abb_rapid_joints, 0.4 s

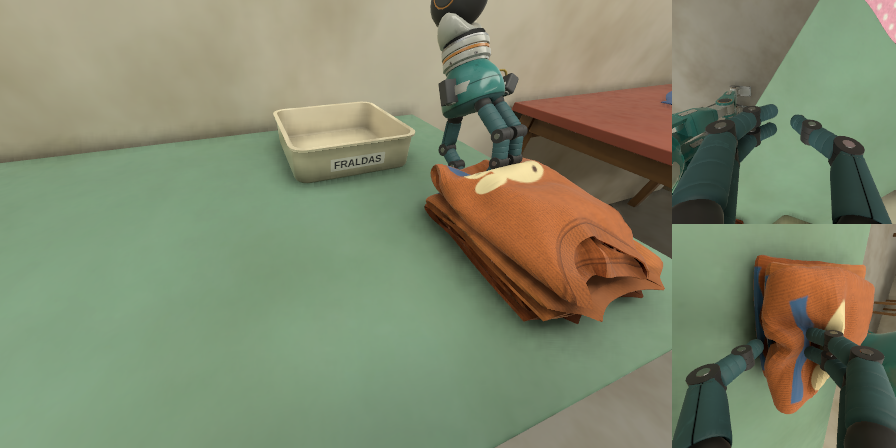R joints -66 137 26 93 -37 66 18, 243 -446 62, -50 22 -84, -76 35 55, 46, tips 0 -32 145, 12 32 146, -12 31 146. L joints 98 91 -90 112 -77 79 43, 404 356 201, 0 0 -100, 100 7 0, 14, tips 0 16 146, 12 -15 147, -12 -15 147. Torso joints 482. Base. Head -46 41. Camera 167 -60 245, 52 -54 -66, -72 -70 0
T_ROB_R: MoveAbsJ [-66.2,137.0,25.7,92.6,-37.5,66.3,17.9], vmax, fine, tool0;
T_ROB_R: g_MoveTo 45.9;
T_ROB_R: Set_thumb [0.0,-31.8,145.4];
T_ROB_R: Set_index [11.5,31.9,146.4];
T_ROB_R: Set_middle [-11.5,30.6,146.3];
T_ROB_L: MoveAbsJ [98.1,91.4,-90.0,112.3,-76.8,79.0,43.2], vmax, fine, tool0;
T_ROB_L: g_MoveTo 13.9;
T_ROB_L: Set_thumb [0.0,15.9,145.5];
T_ROB_L: Set_index [11.5,-14.8,147.0];
T_ROB_L: Set_middle [-11.5,-15.4,146.6];
Set_torso [482.5];
Set_base [0.0,0.0,0.0];
Set_head [-45.8,41.4];

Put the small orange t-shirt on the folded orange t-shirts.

T_ROB_R: MoveAbsJ [-64.0,135.9,25.0,93.6,-38.5,66.3,18.8], vmax, fine, tool0;
T_ROB_R: g_MoveTo 45.5;
T_ROB_R: Set_thumb [0.0,-32.0,145.6];
T_ROB_R: Set_index [11.5,30.3,146.4];
T_ROB_R: Set_middle [-11.5,31.1,146.8];
T_ROB_L: g_MoveTo 13.4;
T_ROB_L: Set_index [11.5,-14.7,147.0];
T_ROB_L: Set_middle [-11.5,-15.5,146.7];
